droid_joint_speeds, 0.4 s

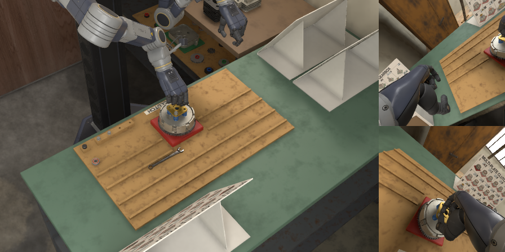R joints 4 95 -132 106 40 -67 129, 427 -16 108, 4 0 -100, 100 -2 4, 0, tips 18 35 106, 19 55 108, 7 45 62, -10 42 56, -22 42 51. L joints -5 3 27 136 12 -103 -15, 363 259 202, 0 0 -100, -100 -1 0, 24, tips 16 -20 106, 16 -74 108, 6 -44 74, -10 -40 66, -22 -39 59. Torso joints 632. Base. Camera 1306 -699 1303, -49 42 -76, 61 79 3

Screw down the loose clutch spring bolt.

[-0.32, -0.26, 0.35, -0.49, 0.74, -0.82, 0.62, 1.00, 0.000, 0.000, 0.000, 0.000, 0.000, 0.000, 0.000, 0.000, 0.000, 0.000, 0.000, 0.000, 0.000, 0.000, 0.000, 0.00, -0.02, 0.00, 0.00, 0.01, 0.02, 0.00, 0.75, 0.000, 0.000, 0.000, 0.000, 0.000, 0.000, 0.000, 0.000, 0.000, 0.000, 0.000, 0.000, 0.000, 0.000, 0.000, 0.003, 0.000, 0.000, 0.000]
